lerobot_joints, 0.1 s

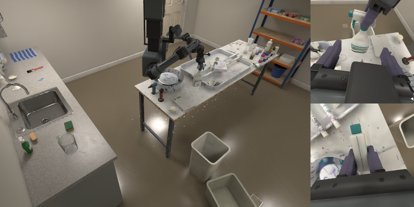R joints 134 0 -109 85 -67 35 -31, 491 73 290, 19 11 -98, 50 -87 0, 28. L joints 129 86 -104 134 -43 22 100, 426 194 325, 43 -75 -50, -87 -50 0, 94. Torso joints 493. Base. Camera 350 -1691 1324, -14 72 -68, 98 21 2
{"right_j1.pos": 133.7, "right_j2.pos": 0.5, "right_j3.pos": -108.6, "right_j4.pos": 85.0, "right_j5.pos": -67.4, "right_j6.pos": 34.5, "right_j7.pos": -31.5, "right_grip.pos": 30, "left_j1.pos": 129.2, "left_j2.pos": 85.9, "left_j3.pos": -103.7, "left_j4.pos": 134.3, "left_j5.pos": -42.6, "left_j6.pos": 22.1, "left_j7.pos": 100.3, "left_grip.pos": 100, "t1.pos": 492.6, "forward.pos": 0.0, "left.pos": 0.0, "turn_left.pos": 0.0}

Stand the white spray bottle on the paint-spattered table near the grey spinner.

{"right_j1.pos": 130.5, "right_j2.pos": 1.1, "right_j3.pos": -109.8, "right_j4.pos": 86.5, "right_j5.pos": -65.9, "right_j6.pos": 31.2, "right_j7.pos": -31.0, "right_grip.pos": 0, "left_j1.pos": 129.2, "left_j2.pos": 85.9, "left_j3.pos": -103.7, "left_j4.pos": 134.3, "left_j5.pos": -42.6, "left_j6.pos": 22.0, "left_j7.pos": 100.2, "left_grip.pos": 100, "t1.pos": 492.9, "forward.pos": 0.1, "left.pos": -0.1, "turn_left.pos": 0.0}
